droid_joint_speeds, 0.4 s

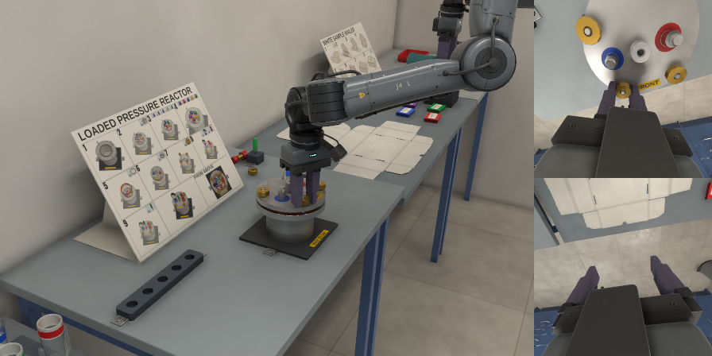R joints -40 12 -7 138 32 -98 -18, 199 -269 1099, 0 0 -100, 0 -100 0, 94. L joints -8 15 27 82 -65 -71 5, 318 447 943, 0 0 -100, -53 -85 0, 26. Torso joints 727. Base. Camera -114 1453 1510, 41 -80 -43, -89 -46 1

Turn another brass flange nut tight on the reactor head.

[0.00, 0.00, 0.00, 0.00, 0.00, 0.00, 0.00, 0.00, -0.03, 0.57, -0.67, -0.04, -0.14, 0.55, -1.31, 1.00, -0.001, 0.000, 0.000, 0.000]
